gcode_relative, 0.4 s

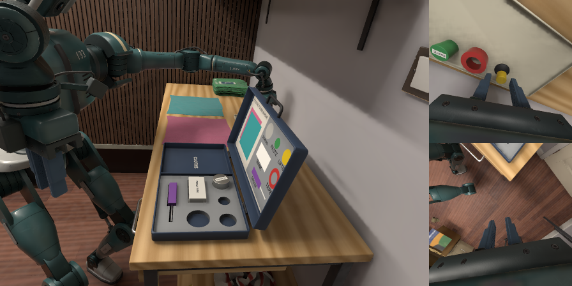R 442 -243 218, -1 -1 -100, 100 0 -1, 22. L 503 633 58, 17 20 -96, -77 64 0, 40. Base. Camera 788 -405 474, -40 79 -47, 87 49 8

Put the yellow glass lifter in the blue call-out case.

T2 G91 G1 X3.0 Y3.3 Z-17.6
